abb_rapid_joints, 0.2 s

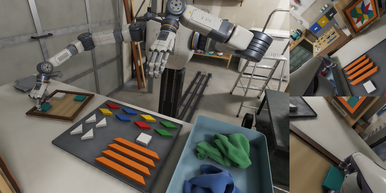R joints 65 63 -80 59 107 -40 -33, 625 -524 29, 0 0 -100, 96 28 0, 32, tips 15 15 125, 15 79 125, 6 45 62, -10 42 56, -22 42 51. L joints 102 38 -73 112 72 -98 70, 525 113 359, 0 0 -100, -100 0 0, 96, tips 15 12 123, 21 -106 124, 4 -106 125, -13 -107 122, -28 -104 102. Torso joints 686. Base. Camera 1102 347 608, -77 -37 -52, -45 89 3
T_ROB_R: MoveAbsJ [64.5,63.4,-79.6,58.9,106.6,-40.0,-33.0], vmax, fine, tool0;
T_ROB_R: g_MoveTo 32.2;
T_ROB_R: Set_thumb [14.7,14.6,124.6];
T_ROB_R: Set_index [15.0,78.9,125.1];
T_ROB_R: Set_middle [6.2,44.7,62.5];
T_ROB_R: Set_ring [-9.8,42.3,56.3];
T_ROB_R: Set_little [-21.8,41.7,50.8];
T_ROB_L: MoveAbsJ [101.5,38.1,-72.9,112.3,71.9,-97.9,69.9], vmax, fine, tool0;
T_ROB_L: g_MoveTo 96.0;
T_ROB_L: Set_thumb [15.1,12.0,123.1];
T_ROB_L: Set_index [21.1,-105.7,124.2];
T_ROB_L: Set_middle [4.0,-106.2,125.3];
T_ROB_L: Set_ring [-12.5,-106.9,121.5];
T_ROB_L: Set_little [-28.1,-104.4,102.2];
Set_torso [685.6];
Set_base [0.0,0.0,0.0];

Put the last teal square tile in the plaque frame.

T_ROB_R: MoveAbsJ [64.5,63.4,-79.6,59.0,106.6,-40.0,-33.0], vmax, fine, tool0;
T_ROB_R: g_MoveTo 17.0;
T_ROB_R: Set_thumb [15.6,25.0,123.3];
T_ROB_R: Set_index [15.6,68.5,123.8];
T_ROB_R: Set_middle [6.2,44.7,62.4];
T_ROB_R: Set_ring [-10.0,41.7,56.5];
T_ROB_R: Set_little [-21.4,41.7,50.7];
Set_base [0.1,0.0,0.0];
